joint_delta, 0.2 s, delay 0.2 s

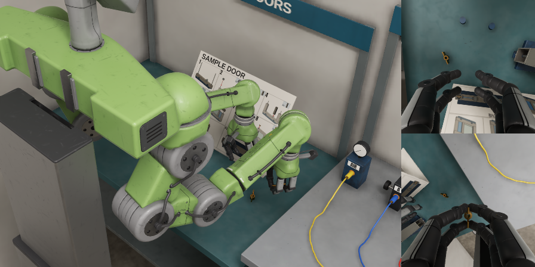R joints 9 -34 88 56 140 134 -114, 461 -219 972, 9 15 -98, -53 -83 -17, 0, tips 19 -6 146, 18 7 147, -18 6 145, -18 -7 145. L joints -23 17 56 14 35 -108 -24, 559 -5 885, -3 1 -100, -14 99 1, 25, tips 18 20 147, 18 -21 146, -18 -21 146, -18 21 147. Torso joints 775. Base. Camera -538 -820 2121, 57 51 -64, 67 -74 1

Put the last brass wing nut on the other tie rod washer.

Rt500532478i500455462m500459466r500539471 L427586359466440639691500i500500500m500500500r500500500 B500500500
